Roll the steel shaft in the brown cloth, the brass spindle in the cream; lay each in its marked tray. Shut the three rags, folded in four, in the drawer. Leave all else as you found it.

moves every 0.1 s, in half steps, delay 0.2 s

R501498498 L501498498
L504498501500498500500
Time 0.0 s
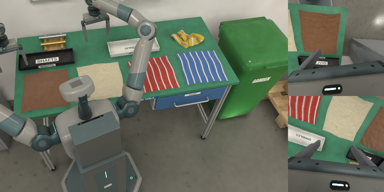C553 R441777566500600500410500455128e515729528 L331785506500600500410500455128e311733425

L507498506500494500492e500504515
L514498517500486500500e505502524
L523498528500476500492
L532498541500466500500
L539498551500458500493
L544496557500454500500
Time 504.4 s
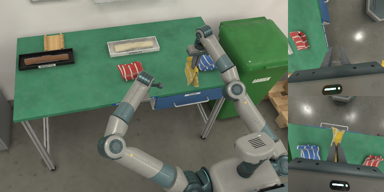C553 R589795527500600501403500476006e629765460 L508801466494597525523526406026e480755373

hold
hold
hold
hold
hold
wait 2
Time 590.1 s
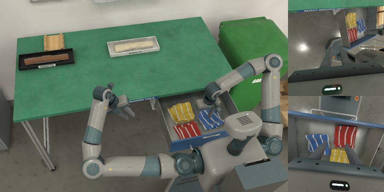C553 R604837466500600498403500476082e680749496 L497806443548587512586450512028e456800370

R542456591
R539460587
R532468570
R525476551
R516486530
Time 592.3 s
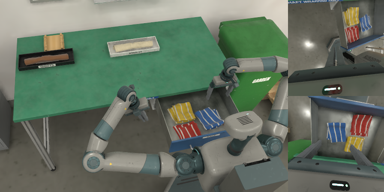C553 R628819493500600500403500476118e713754492 L520812443536593508591463516007e456795377

R573464521500500500503 L628532490491498518493
R568466518e551506475 L628530490493498517500
R561468512 L629530486494498515500
R555470506 L630528484494498513500
R548472500 L630526482495498511500
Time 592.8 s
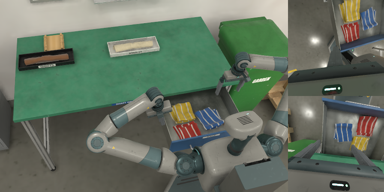C553 R642813497499600500403499476127e726756487 L544819441524597503595476520000e461782397

R542472498 L631524480497498510500e591406625
R540474497 L631522480498498508500e604404620
R539474495 L631520480498496508500e620404616
R539474495 L631522480496496507500e635408615
R539474495 L631522480496498507500
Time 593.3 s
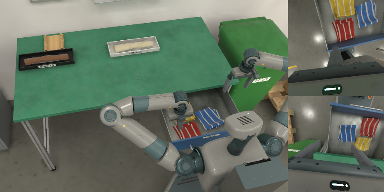C553 R652807498500600499403499476127e734757482 L571825438514599500597486522000e481760426

R537476496 L631526480498498508500
R533478495 L628532481498498508500
R526482495 L623540484497498510500
R518486495 L610552486497498510500
R511490497 L593562490497500510500
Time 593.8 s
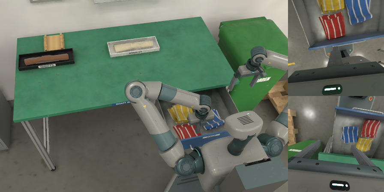C553 R659803498499600499403499476127e739758480 L594829435509600499597492524000e505746442

L571570492498500508500
L549574496498500506500
L528572496
L513564498
L503550497
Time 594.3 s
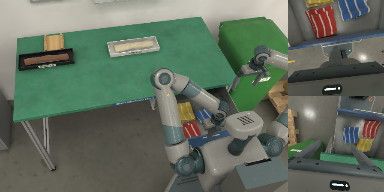C553 R662801497500600499403499476127e740758478 L612843433501600497597500524000e538742458

L499534498
L499518498
L499508498500500500500
hold
hold
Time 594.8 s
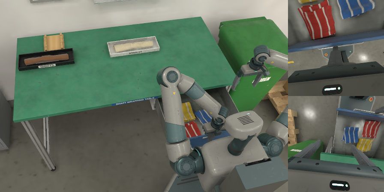C553 R661801497500600499403500476127e740758478 L613851433501600497597500524000e542744461

hold
hold
hold
R495496496 L497500497
hold
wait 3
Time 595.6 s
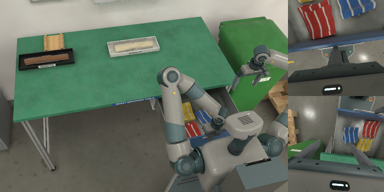C553 R661801497500600499403500476127e740758479 L613851433501600496597500524000e542745461

L498498499
L498498501
L496498505502500501500
L495500509
L494500513504500501500
L495500517504500501500
L494498521506500502500
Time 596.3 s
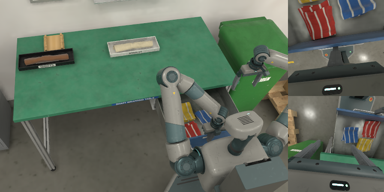C553 R661801497500600499403500476127e740758479 L612851434501600497597500524000e541745461

L493498525
L490498535506500502500
L488498540506500500500
L487498544508500500500
L486498546508500500500e481500492
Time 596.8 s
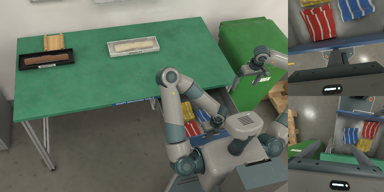C553 R661801497500600500403499476127e740758479 L611852438500600499597500524000e540745461

L485498550510500503500e483500495
L485498552510500503500e483500495
L484498556510500503500
L484498560510500503500
L483498564510500503500
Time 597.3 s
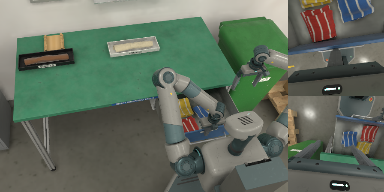C553 R661801497500600500403500476127e740758479 L609852446499600503597500524000e536746460

L483498566512500503500
L482496568512500503500
L482496570512500501500
L482496570512500501500
L482496570512500501500
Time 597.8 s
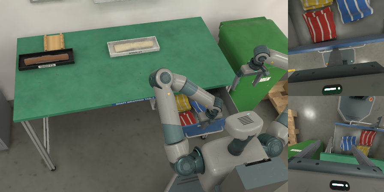C553 R661801497500600500403500476127e740758479 L606852457498600508597500524000e532748461

L482496570512500503500
L482496570512500503500
L482496570512500503500e488504499
L482496570512500501500e488504499
L482494570512498501500e488504499
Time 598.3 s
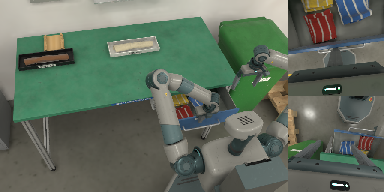C553 R661801497500600500403500476127e740758479 L603852470496599513597500524000e529750461

L482494570512498501500e487508500
R499500498 L482494570512500501500e489508501
L482494570512500503500
L482494568512500503500
L483494566
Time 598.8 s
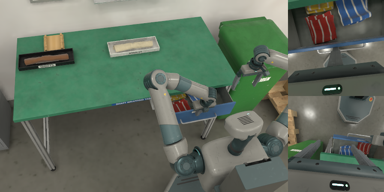C553 R661801497500600500403500476127e740758479 L600852482495598519597500524000e526752461

L484494562510500501500
L486494556
L487494552
L488494549
L489494545
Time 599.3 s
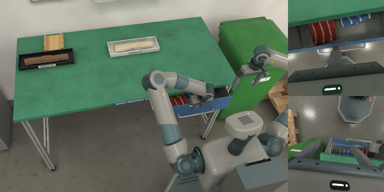C553 R661801497500600500403500476127e740758479 L597852493494597523597500524000e525754462

L491494539
L490494533
L492494527
L493494523
L495494517
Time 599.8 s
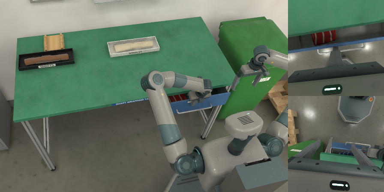C553 R661801497500600500403500476127e740758479 L595852501494597523597500524000e523756463

hold
L498494508
hold
hold
L498494506
L498494508
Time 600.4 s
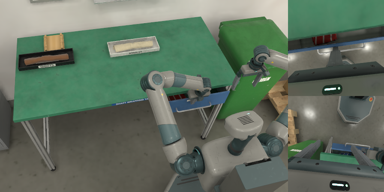C553 R661801497500600500403500476127e740758479 L595852503494597523597500524000e523757463

L497494510
L497494512
L496494513
L495494515
L495494517
L495494517
L495494517
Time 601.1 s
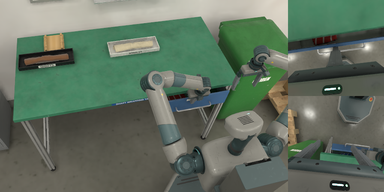C553 R661801497500600500403500476127e740758479 L594852505494597523597500524000e523758464

L495494515
L495494515
L495494515
L495494517
L495494517
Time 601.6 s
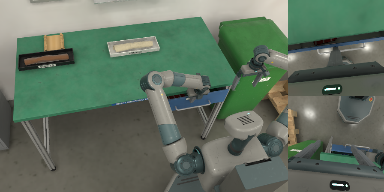C553 R661801497500600500403500476127e740758479 L594852507494597523597500524000e522758464

L495494517e504496499
L495494515e504496499
L495494515
L495494517
L495494517
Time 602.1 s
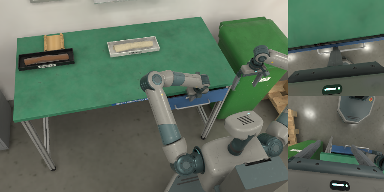C553 R661801497500600500403500476127e740758479 L593852509494597523597500524000e523758464

L495494517
L495494515
L495494515
L495494517
L495494517
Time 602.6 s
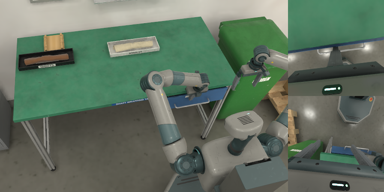C553 R661801497500600500403500476127e740758479 L593852511494597523597500524000e523759464

L495494517
L495494515504500501500
L496494513
L495496515
L494496519
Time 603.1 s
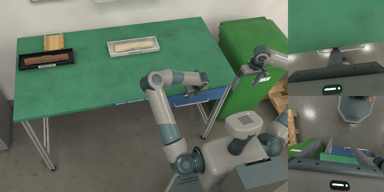C553 R661801497500600499403500476127e740758479 L592852514494597524597500524000e523759465

L494496521
L500498500502500501500
hold
hold
L500498500504500499500
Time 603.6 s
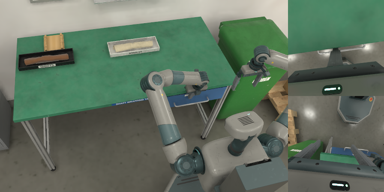C553 R661801497500600500403500476127e740758479 L592852514494597522597501524000e523760465

hold
hold
L501494498506500500500
L502492492
L505488483
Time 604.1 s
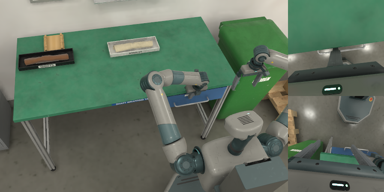C553 R661801497500600500403500476127e740758479 L592852514494597523597500524000e523760465

L507484471504500499513
L505474456
L504464445500500500532
L498448435496500499500
L492436427494500498531
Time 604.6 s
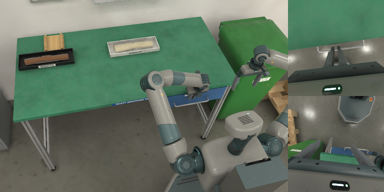C553 R661801497500600499403499476127e740758479 L593850510494596526597499524013e522757463

L486424421490500497500
L478416419488500497523e462456443
L472412419487500496500
L463410420486500498510
L454412422486500498500
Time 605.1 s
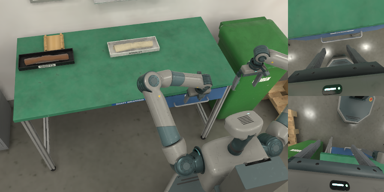C553 R661801497500600499403499476127e740758478 L592838497495597523597499524093e518750455

L445414424486500498508
L438414426487500496500
L436416427485500495509
L435416429485500495500
L437418430484502497505
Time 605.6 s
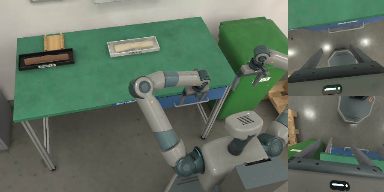C553 R661801497500600499403499476127e740758479 L583821482497599515597499524111e507744442

L442424435486502498500
L450434444488500499500
L461450455e474496459
L472464469494500500500e484496470
L485478481
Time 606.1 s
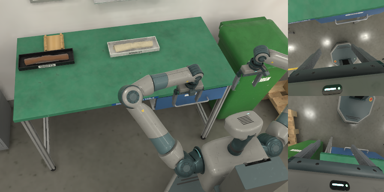C553 R661801497500600499403500476127e740758479 L572806469500600506597499524125e495743429

L493488490
L497494495498500499500
L499498498
hold
hold
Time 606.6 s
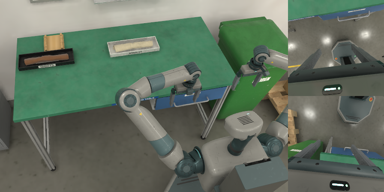C553 R661801497500600499403500476127e740758479 L568801466500600503597499524125e493742425

hold
hold
hold
hold
hold
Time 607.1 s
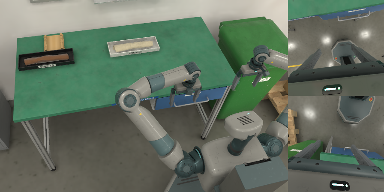C553 R661801497500600499403500476127e740758479 L568801466500600502597499524125e493742425

hold
hold
hold
hold
hold
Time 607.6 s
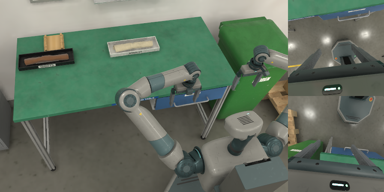C553 R661801497500600500403500476127e740758479 L568801466500600502597499524125e493742425

done
